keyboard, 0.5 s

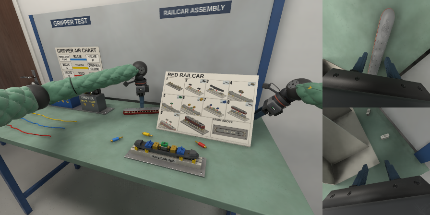R 438 346 653, -52 77 38, 60 1 80, 48. L -125 342 845, 0 100 0, -5 0 100, 50. Base. Camera 405, -1 40 92, 100 3 0

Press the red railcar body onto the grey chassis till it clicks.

R> a50 f9 w83 e4 L> a1
